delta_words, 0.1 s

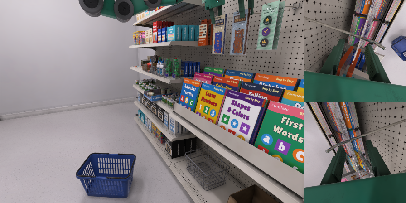R 490 -141 947, 25 97 9, 90 -26 35, 47. L 413 -140 1147, 24 97 10, -90 26 -35, 47. Base. Camera 1137, -1 30 95, 100 3 0

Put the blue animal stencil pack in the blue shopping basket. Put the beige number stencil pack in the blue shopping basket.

R down 1 close 40 L down 1 close 40 B500500500
